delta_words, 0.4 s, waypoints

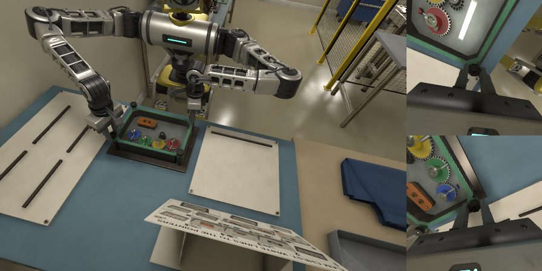R -269 604 466, 0 100 0, -47 0 -88, 26. L 19 602 583, 0 100 0, -2 0 100, 25. Base. Camera 692, 8 77 63, 99 -11 0

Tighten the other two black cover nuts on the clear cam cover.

R up 1 ccw 31 open 14 L right 0 ccw 31 open 15 B500500500
